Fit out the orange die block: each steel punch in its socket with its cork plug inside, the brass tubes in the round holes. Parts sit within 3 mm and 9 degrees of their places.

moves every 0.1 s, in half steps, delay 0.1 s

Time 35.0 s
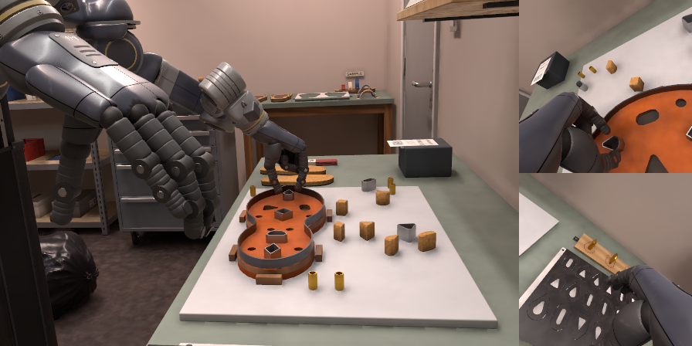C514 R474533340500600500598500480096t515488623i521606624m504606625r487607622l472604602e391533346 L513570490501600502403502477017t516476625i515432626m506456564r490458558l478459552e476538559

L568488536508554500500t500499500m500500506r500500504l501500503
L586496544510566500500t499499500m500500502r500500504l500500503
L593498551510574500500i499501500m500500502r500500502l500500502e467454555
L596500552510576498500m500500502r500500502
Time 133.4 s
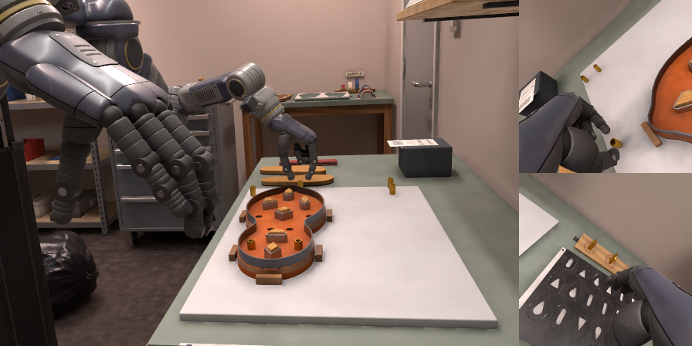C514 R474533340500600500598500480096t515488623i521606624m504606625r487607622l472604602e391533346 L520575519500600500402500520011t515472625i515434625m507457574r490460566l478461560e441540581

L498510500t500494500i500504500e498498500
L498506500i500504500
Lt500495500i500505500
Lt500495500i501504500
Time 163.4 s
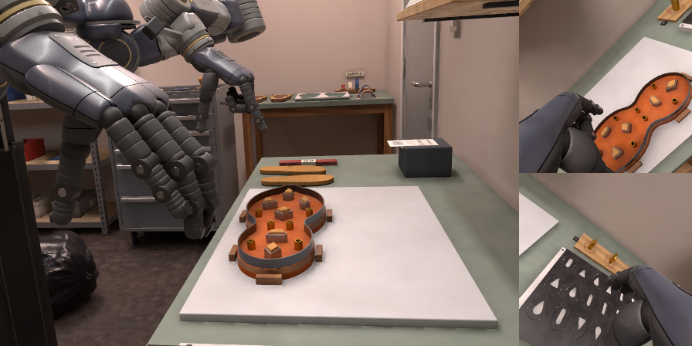C514 R474533340500600501598500480096t515488623i521606624m504606625r487607622l472604602e391533346 L486536465500600500403500524071t515512623i515396624m506456574r490460566l479461559e493486543

L486500503500480500500
L493500504500490500500
hold
hold
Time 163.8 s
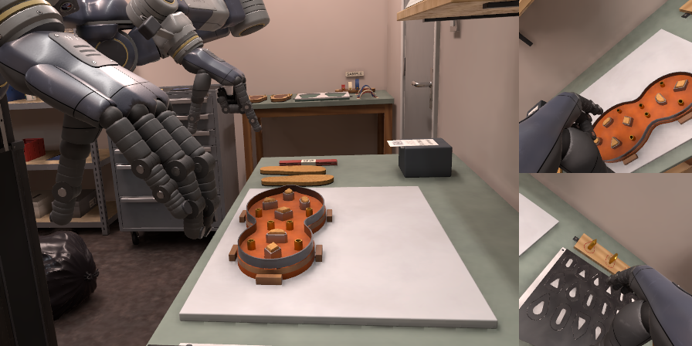C514 R474533340500600500598500480096t515488623i521606624m504606625r487607622l472604602e391533346 L484536465500600500401500515071t515512623i515396624m506456574r490460566l479461559e494484538

hold
hold
hold
hold
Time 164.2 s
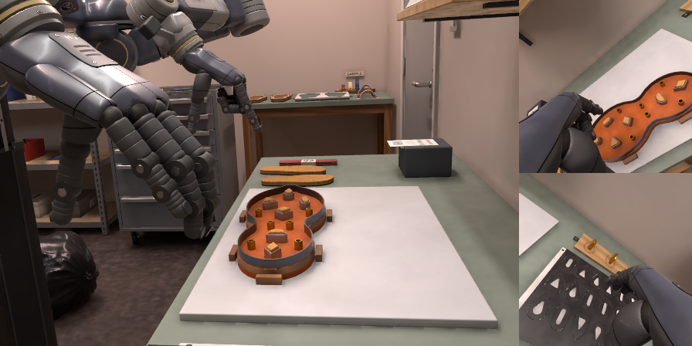C514 R474533340500600500598500480096t515488623i521606624m504606625r487607622l472604602e391533346 L484536465500600500401500515071t515512623i515396624m506456574r490460566l479461559e494484538

hold
hold
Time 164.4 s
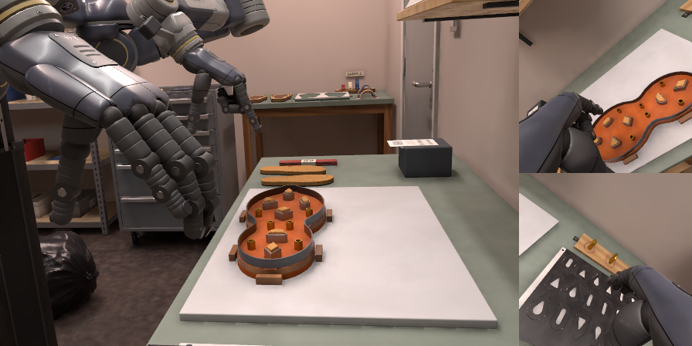C514 R474533340500600500598500480096t515488623i521606624m504606625r487607622l472604602e391533346 L484536465500600500401500515071t515512623i515396624m506456574r490460566l479461559e494484538

hold
hold
hold
hold
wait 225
done
